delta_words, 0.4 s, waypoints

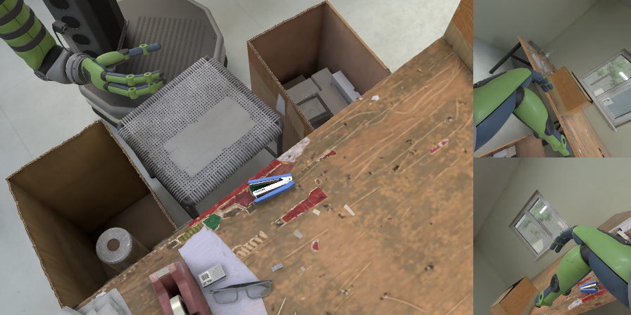R -220 745 548, 98 4 20, 20 -38 -90, 102, tips 15 -18 144, 23 99 144, 6 100 144. L 199 835 1198, 23 9 -97, -97 0 -23, 118, tips 15 27 141, 23 -110 144, 6 -110 144. Camera 1787, -7 91 41, 100 8 0

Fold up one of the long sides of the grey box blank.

R right 2 down 30 away 12 tipaway 4 ccw 6 tipleft 18 close 29t500513501i500481500m500481500 L right 0 tipaway 0
